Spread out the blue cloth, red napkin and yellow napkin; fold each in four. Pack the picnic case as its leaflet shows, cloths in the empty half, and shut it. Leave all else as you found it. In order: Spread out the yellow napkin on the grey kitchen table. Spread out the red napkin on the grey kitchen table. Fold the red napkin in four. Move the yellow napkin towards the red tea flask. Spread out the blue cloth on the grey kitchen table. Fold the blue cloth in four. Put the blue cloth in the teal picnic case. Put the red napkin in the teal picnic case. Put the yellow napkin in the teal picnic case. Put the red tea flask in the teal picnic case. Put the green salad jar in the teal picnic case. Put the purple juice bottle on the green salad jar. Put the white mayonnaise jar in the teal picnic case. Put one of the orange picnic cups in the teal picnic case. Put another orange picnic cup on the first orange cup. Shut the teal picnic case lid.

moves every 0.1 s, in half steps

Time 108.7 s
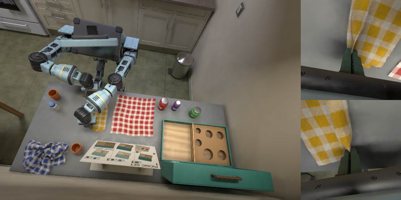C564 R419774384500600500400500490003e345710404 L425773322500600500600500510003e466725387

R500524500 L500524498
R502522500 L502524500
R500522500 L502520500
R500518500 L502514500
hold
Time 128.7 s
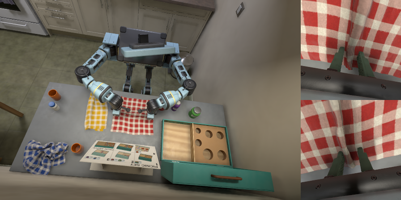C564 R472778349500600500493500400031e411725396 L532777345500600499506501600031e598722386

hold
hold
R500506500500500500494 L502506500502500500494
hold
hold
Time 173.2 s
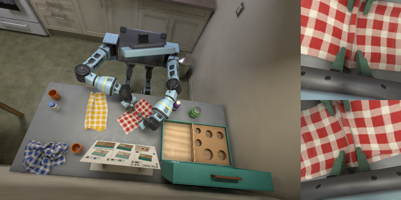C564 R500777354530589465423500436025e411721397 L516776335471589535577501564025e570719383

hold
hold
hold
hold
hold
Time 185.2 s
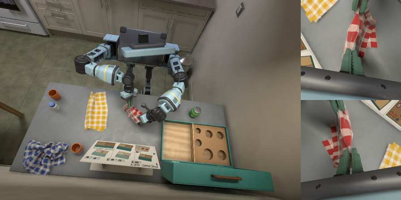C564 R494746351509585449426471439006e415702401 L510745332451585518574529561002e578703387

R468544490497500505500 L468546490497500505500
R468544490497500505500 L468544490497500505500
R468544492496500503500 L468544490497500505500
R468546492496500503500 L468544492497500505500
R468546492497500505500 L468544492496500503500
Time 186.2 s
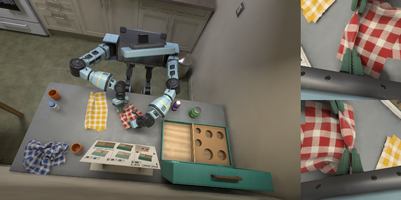C564 R478768347504583444428463441006e404713402 L494768328446583514572537559002e568718383

R494508499 L493508497
hold
hold
R500500500
R500500500500500500524 L500500500500500500528
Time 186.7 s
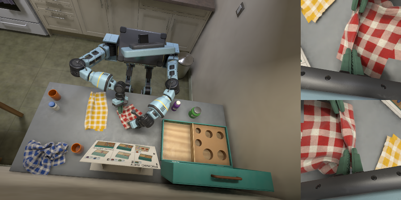C564 R477769347504583444429463441006e403714403 L493768327446583514572537559002e567719383

hold
hold
hold
hold
hold
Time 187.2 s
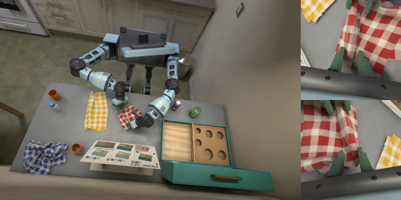C564 R477769347504583444429463441030e403714403 L493768327446583514572537559030e567719383

hold
hold
hold
hold
R495484505504500499503 L505484495501498496503
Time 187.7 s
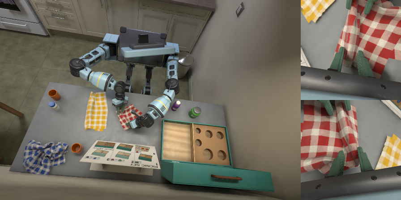C564 R477769347504583444429463441030e403714403 L493768327446583514572537559030e567719383

R492468510507502497507 L508466490500498492507
R490454512511502496500 L510454488502498487500
R490452514513502495500 L512452486503498485503
R490454512513502495500e492476514 L510456486504498487500
R490462510511502496500e490478514 L506464491502498489500
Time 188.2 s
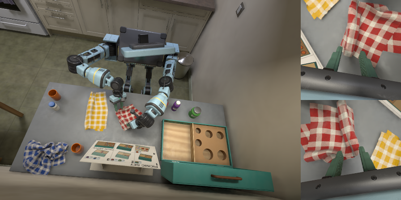C564 R475757350506588453426472439037e401709406 L496756324455588515574528561040e555717385

R495476507 L503480495
R498492502502500500503 L502492500
hold
hold
hold
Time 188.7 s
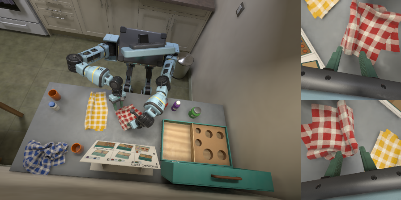C564 R474755351506589455426474438040e400708407 L496755324456589515574526562040e550717386

hold
hold
R502500500502502500500 L514498499499496496500
R504500501502504500500 L531492500501490494500
R509500502504508499500 L558484503500482490500e586442500
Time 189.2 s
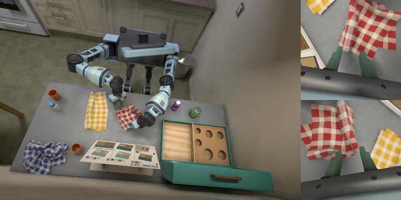C564 R475756351506589456425475439040e401708406 L501754324458590513572524565040e556714385

R511502504508510499500 L576480506500476488503
R513502506509514496500 L589478508499472486500
R518502507512518498500 L591476509501472486500e588458516
R522504506516522497500 L593476509501472484500e583472517
R524504508518524497500 L593476507501472484500e573476521
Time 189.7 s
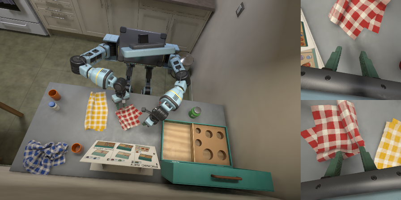C564 R479756352502594466415483450040e407707403 L525747326469595503555515582043e581701388

R524504510518526497500 L593476507501470484500e567482520
R524502510518526497500 L593474507499470484503e564490516
R526502507518524497500 L593476507499472484500e563496519
R526504507518524497500 L589476508501472484500e552498519
R526504509518524497500 L572480507502478487500
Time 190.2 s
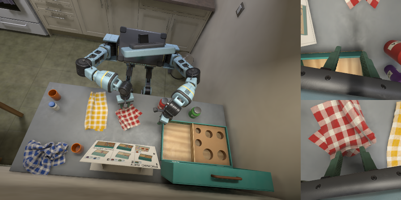C564 R486757354498598482405493469040e416706398 L549741327483598496533509594046e598698394

R526504509518526497500 L550488505500486490500
R526502509516526497500 L527494503501492494500e513502506
R526504509515524495500
R526506507515524495500
R527510503516526497500
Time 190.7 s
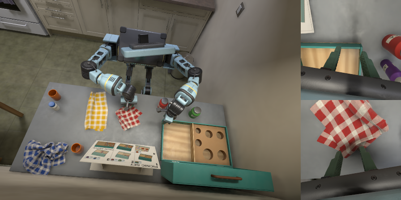C564 R493758357500600497400499492040e424707395 L554740328487599496529508596046e601698395

R531512500510528498500
R532514498502530500500
R532516496500530500500
R533518494500530500500
R533520494500532500500
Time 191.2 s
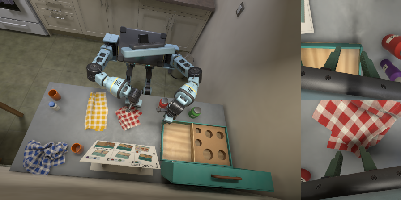C564 R502763356500600500402500520040e433709393 L554740328487599496529508595046e601698395

R534520496500532500500
R534520496500530500500
R531520494498530500500
R529524494498530500500
R526528495500530500500e524508497
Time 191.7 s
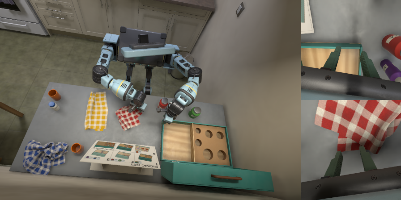C564 R510768354500600500412500547040e442711391 L554740328487599496529508595046e601698395

R519532494500522500500e518508499
R514532497
R510532498
R504528499
R500522500
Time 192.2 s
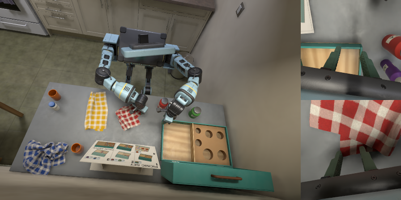C564 R513777354500600500415500553040e446714390 L554740328487599496529508595046e601698395

R498514500
R500506500
R500502500
hold
hold
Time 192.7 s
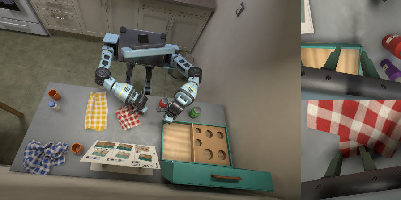C564 R513778354500600500415500553040e445715390 L554740328487599496529508595046e601698395

R500502500
R500504500
R500504500
hold
hold
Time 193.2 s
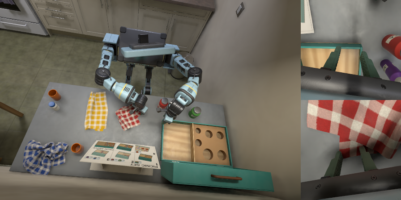C564 R513778354500600500415500553040e445715390 L554740328487599496529508595046e601698395

R500504500500500500493
hold
hold
hold
R500504500500500500494
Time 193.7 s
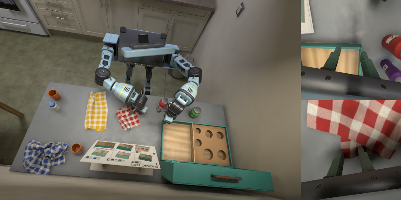C564 R513778354500600500415500553028e445715390 L554740328487599496529508595046e601698395

hold
hold
hold
R500504500500500500494
hold
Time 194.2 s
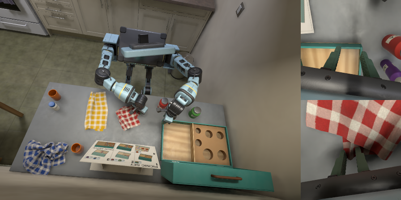C564 R513778354500600500415500553022e445715390 L554740328487599496529508595046e601698395

hold
hold
R500504500500500500494
hold
hold
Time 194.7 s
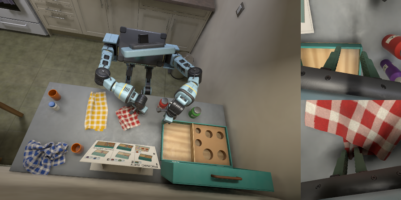C564 R513778354500600500415500553016e445715390 L554740328487599496529508595046e601698395

hold
R500504500500500500492
R500504500500500500492
R500504500500500500495
hold
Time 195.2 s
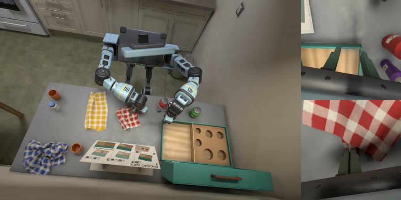C564 R513778353500600499415501553002e445715390 L554740328487599496529508595046e601698395

hold
hold
hold
hold
hold
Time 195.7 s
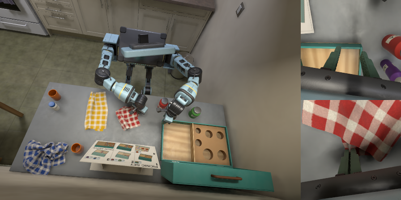C564 R513778354500600499415501553002e445715390 L554740328487599496529508595046e601698395

hold
hold
hold
R501492504500496502500
R501478508500494502500
